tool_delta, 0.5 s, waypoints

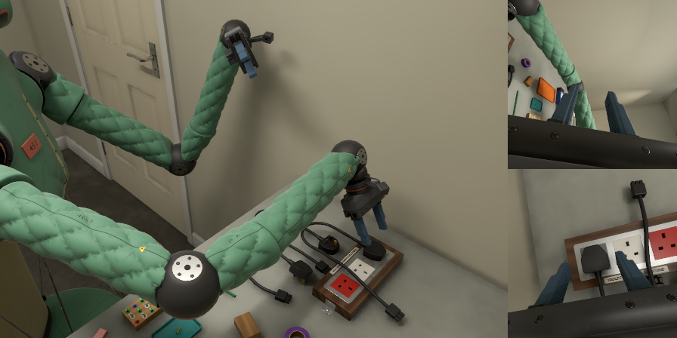R 298 754 767, 36 87 -35, -70 1 -71, 66. L -18 408 1016, 19 5 -98, -40 -91 -13, 40. Camera 1656, -1 58 81, 100 1 0

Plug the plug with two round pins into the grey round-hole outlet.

R511501428500500500500 L500500500
